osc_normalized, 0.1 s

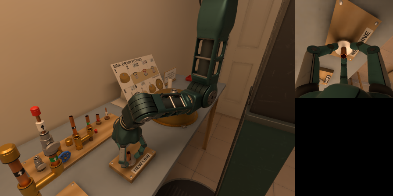R 229 235 40, 0 1 -100, -99 12 1, 37, tips 0 -26 150, 24 14 151, -24 14 151. Base. Camera -42 510 467, 51 -74 -44, -82 -57 1

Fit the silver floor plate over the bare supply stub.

[0.000, 0.001, -0.013, 0.000, 0.000, 0.000, 0.69, 0.000, 0.000, 0.000, 0.000, 0.000, 0.000, 0.000, 0.000, 0.000, 0.000, 0.000, 0.000]
